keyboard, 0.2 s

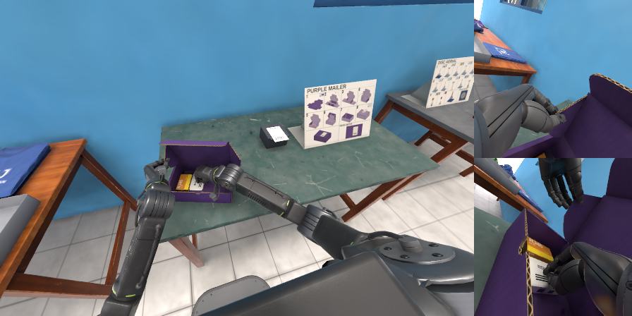R -155 560 382, -31 93 20, -79 -37 48, 0, tips 12 38 100, 21 44 106, 3 40 105, -10 43 103, -23 44 92. L -255 429 373, 24 35 91, 97 0 -25, 0, tips 22 -34 104, 19 -44 106, 4 -43 105, -10 -40 102, -22 -39 91. Base. Camera 1374, 0 74 68, 100 0 0

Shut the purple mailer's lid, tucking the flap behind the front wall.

R> d18 r4 w2 i2 l5 L> index -1 1 -1 middle 0 0 -1
